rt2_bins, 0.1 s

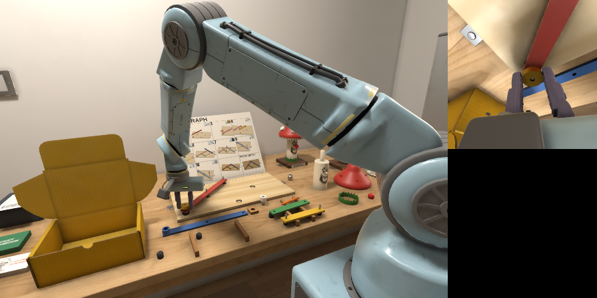R 320 -482 45, 1 0 -100, -94 35 -1, 26. Base. Camera 377 144 403, -30 -91 -29, -94 33 -5

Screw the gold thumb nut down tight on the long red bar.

0 128 127 128 127 128 98 127 128 128 128
